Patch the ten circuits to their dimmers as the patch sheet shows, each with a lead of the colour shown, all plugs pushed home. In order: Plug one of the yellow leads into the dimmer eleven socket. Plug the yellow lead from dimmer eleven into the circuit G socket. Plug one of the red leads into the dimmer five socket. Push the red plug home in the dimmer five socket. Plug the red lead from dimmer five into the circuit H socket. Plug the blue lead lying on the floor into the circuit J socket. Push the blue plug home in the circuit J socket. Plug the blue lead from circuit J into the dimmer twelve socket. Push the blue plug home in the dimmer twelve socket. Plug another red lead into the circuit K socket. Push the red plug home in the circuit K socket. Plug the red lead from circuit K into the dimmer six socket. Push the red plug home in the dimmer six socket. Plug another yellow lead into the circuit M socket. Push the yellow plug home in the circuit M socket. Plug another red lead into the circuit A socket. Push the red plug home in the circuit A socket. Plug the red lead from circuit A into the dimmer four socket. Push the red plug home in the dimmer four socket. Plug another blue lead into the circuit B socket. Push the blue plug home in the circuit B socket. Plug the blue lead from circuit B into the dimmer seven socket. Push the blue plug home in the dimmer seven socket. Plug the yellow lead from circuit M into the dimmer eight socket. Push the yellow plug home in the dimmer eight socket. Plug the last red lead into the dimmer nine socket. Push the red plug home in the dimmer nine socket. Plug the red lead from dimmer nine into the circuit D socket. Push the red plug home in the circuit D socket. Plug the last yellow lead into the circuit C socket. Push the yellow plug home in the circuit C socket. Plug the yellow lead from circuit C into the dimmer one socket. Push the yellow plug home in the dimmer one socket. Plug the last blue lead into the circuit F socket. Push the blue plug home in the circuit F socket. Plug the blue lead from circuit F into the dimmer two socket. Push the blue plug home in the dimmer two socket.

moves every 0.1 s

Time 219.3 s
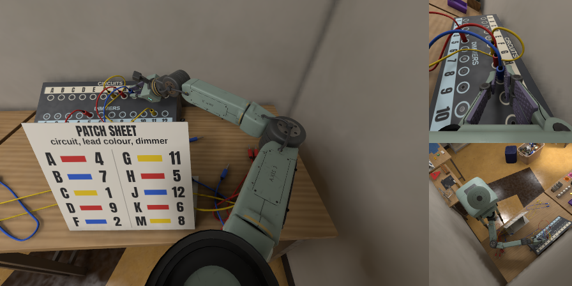C547 R419585405418538544523451584015e543576327 E498547

R503518509
R503518509498502495500
hold
hold
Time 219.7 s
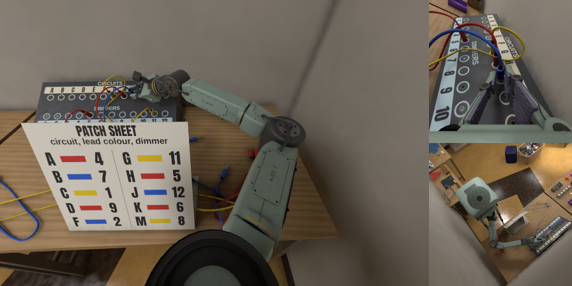C547 R419585405418538543522451584015e542577327 E498547

R502511506
R501506503
R501503501
R501501501499501498510
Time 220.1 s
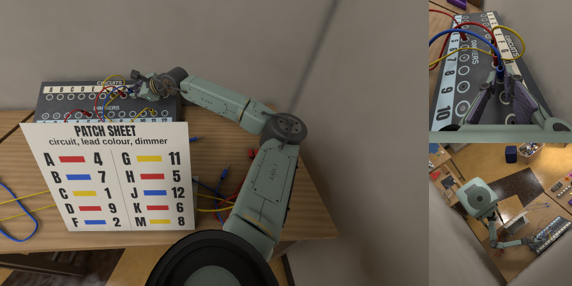C547 R419585404420541544522452585015e543574327 E498547

R501501501500501499507
R501500500500501499500
R500499499
R499498499
